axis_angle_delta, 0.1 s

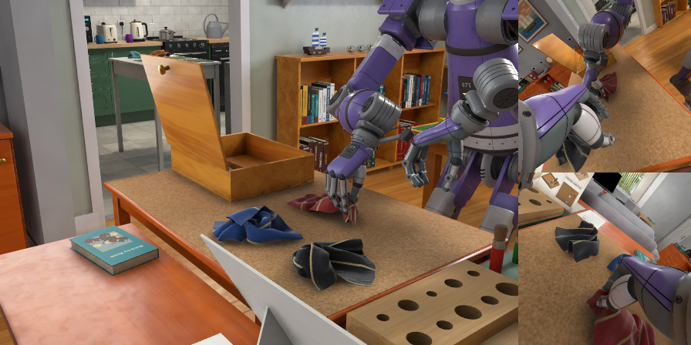R 507 48 826, -1 0 -100, 100 0 -1, 0, tips 16 38 126, 18 55 126, 2 49 126, -13 47 122. L 457 230 923, 0 0 -100, -18 98 1, 31, tips 15 -24 125, 21 -70 125, 4 -70 125, -13 -70 122. Base. Camera 1264 825 1239, -53 -79 -30, -83 56 -1

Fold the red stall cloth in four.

right position: 0.0 1.2 -0.9; rotation: 0.44 -0.88 -0.17 0.2; thumb: 0.3 3.3 -1.6; index: 0.2 -2.1 -0.9; middle: 0.3 -1.0 -0.5; ring: 0.0 0.1 0.0
left position: 0.0 0.0 0.0; gripper: 3.2; thumb: 0.0 0.0 0.0; index: 0.0 0.0 0.0; middle: 0.0 0.0 0.0; ring: 0.0 0.0 0.0
